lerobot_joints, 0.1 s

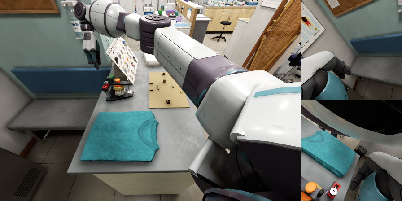R joints 115 30 -91 41 124 -112 -117, 830 -306 238, 0 0 -100, -71 70 0, 16, tips 21 33 153, 23 84 155, 9 54 93. L joints 106 38 -45 106 60 -111 48, 721 175 466, 1 0 -100, -100 0 -1, 119, tips 22 14 152, 30 -130 154, 6 -130 154. Torso joints 487. Base. Head -47 45. Camera 167 -59 573, 48 -51 -71, -73 -68 0
{"right_j1.pos": 115.5, "right_j2.pos": 30.2, "right_j3.pos": -90.8, "right_j4.pos": 41.3, "right_j5.pos": 123.6, "right_j6.pos": -112.3, "right_j7.pos": -117.0, "right_grip.pos": 13, "right_thumb_x.pos": 21.2, "right_thumb_y.pos": 33.0, "right_thumb_z.pos": 153.0, "right_index_x.pos": 23.2, "right_index_y.pos": 83.6, "right_index_z.pos": 154.6, "right_middle_x.pos": 8.8, "right_middle_y.pos": 54.4, "right_middle_z.pos": 93.1, "left_j1.pos": 105.5, "left_j2.pos": 38.4, "left_j3.pos": -44.5, "left_j4.pos": 105.9, "left_j5.pos": 60.3, "left_j6.pos": -110.7, "left_j7.pos": 48.3, "left_grip.pos": 100, "left_thumb_x.pos": 21.5, "left_thumb_y.pos": 13.6, "left_thumb_z.pos": 151.9, "left_index_x.pos": 29.9, "left_index_y.pos": -129.6, "left_index_z.pos": 153.6, "left_middle_x.pos": 5.8, "left_middle_y.pos": -130.1, "left_middle_z.pos": 154.5, "t1.pos": 486.6, "forward.pos": 0.0, "left.pos": 0.0, "turn_left.pos": 0.0, "pan.pos": -46.8, "tilt.pos": 45.5}

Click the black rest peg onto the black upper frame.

{"done": true}
